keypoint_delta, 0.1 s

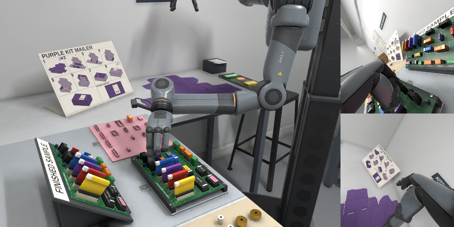R 67 103 1465, 0 100 0, -96 0 28, 96, tips 17 -13 122, 29 106 123, 6 107 125, -18 107 121. L -46 434 679, -3 91 -42, 0 42 91, 0, tips 23 -44 81, 24 -51 125, 6 -44 75, -13 -40 67. Base. Camera 1342, 0 41 91, 100 0 0

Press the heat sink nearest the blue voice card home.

R496500497501500501501501501 L498515498505501505504502505t500500500i500504499m500500500r500500500 B500500500
